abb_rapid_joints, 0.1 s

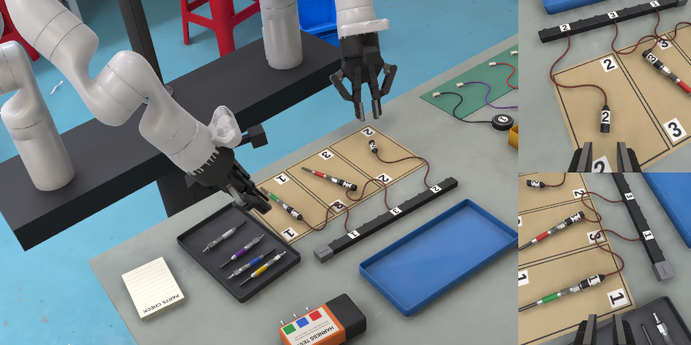R joints -9 38 -27 100 -19 29 74, 579 -116 81, 20 47 -86, 93 -37 2, 14. L joints -13 26 -27 128 7 -1 12, 508 204 68, 44 -27 -86, -47 -88 3, 22. Camera 1265 -492 794, -67 38 -64, 58 80 -14
T_ROB_R: MoveAbsJ [-8.9,37.9,-26.5,99.7,-19.3,29.1,74.2], vmax, fine, tool0;
T_ROB_R: g_MoveTo 14.4;
T_ROB_L: MoveAbsJ [-12.7,26.1,-26.6,127.9,7.2,-0.6,11.8], vmax, fine, tool0;
T_ROB_L: g_MoveTo 22.2;

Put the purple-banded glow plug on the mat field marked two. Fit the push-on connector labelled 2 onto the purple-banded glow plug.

T_ROB_R: MoveAbsJ [-14.9,42.3,-29.2,93.3,-15.5,38.9,83.5], vmax, fine, tool0;
T_ROB_L: MoveAbsJ [-12.3,26.0,-26.4,127.1,8.0,0.9,12.5], vmax, fine, tool0;
